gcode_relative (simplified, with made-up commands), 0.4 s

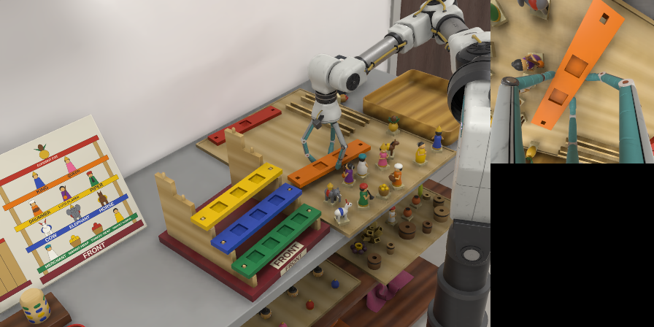R 403 -336 49, 0 1 -100, 81 -58 -1, 65, tips 0 -45 199, 30 19 199, -31 19 199. Base. Camera 101 1021 1028, 31 -76 -57, -94 -32 -9

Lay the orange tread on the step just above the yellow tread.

G91 G1 X0.4 Y0.1 Z4.2 A0.0 B0.0 C0.0 S50.1
